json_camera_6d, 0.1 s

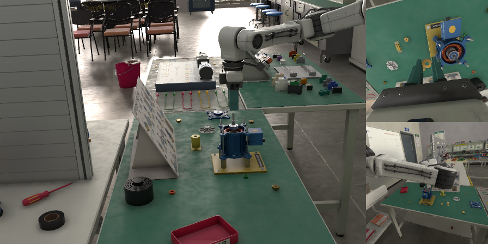R 168 -56 1393, 5 93 36, 1 36 -93, 25. Base. Camera 1369, -5 -93 -36
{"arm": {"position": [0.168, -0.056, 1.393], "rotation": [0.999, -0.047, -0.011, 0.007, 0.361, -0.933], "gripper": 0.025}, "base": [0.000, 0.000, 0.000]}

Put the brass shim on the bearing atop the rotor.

{"arm": {"position": [0.161, -0.065, 1.340], "rotation": [0.999, -0.050, -0.012, 0.007, 0.357, -0.934], "gripper": 0.000}, "base": [0.000, 0.000, 0.000]}
